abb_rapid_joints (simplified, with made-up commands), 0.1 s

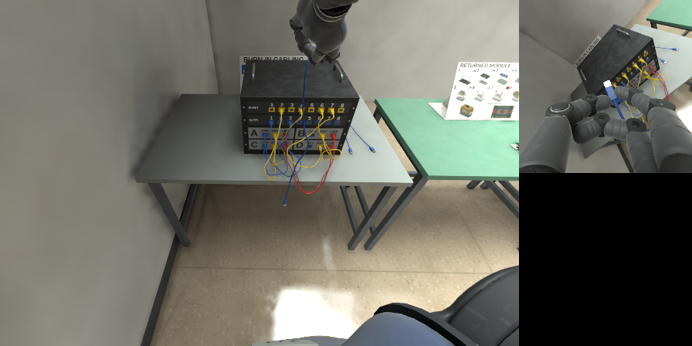R joints 154 42 -125 139 -77 -14 -28, 681 -278 1391, 78 -20 -60, -60 -52 -61, 0, tips 0 -2 167, 15 24 178, -15 -25 119. Torso joints 755. Base. Head -14 46. Camera 132 -25 1571, 67 -16 -72, -24 -97 0
MoveAbsJ [154.2,42.0,-124.7,139.3,-77.1,-13.6,-27.6], v10, fine, tool0;
g_MoveTo 0.0;
Set_thumb [0.0,-2.3,167.4];
Set_index [15.2,23.6,177.8];
Set_middle [-15.2,-25.1,118.9];
Set_torso [755.1];
Set_base [0.0,0.0,0.0];
Set_head [-13.7,46.2];

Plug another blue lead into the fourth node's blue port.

MoveAbsJ [151.3,44.5,-125.9,139.8,-76.1,-14.9,-28.8], v300, fine, tool0;
Set_thumb [0.0,12.4,157.0];
Set_index [15.2,2.8,170.3];
Set_middle [-15.2,-25.2,118.7];
Set_head [-13.6,46.2];
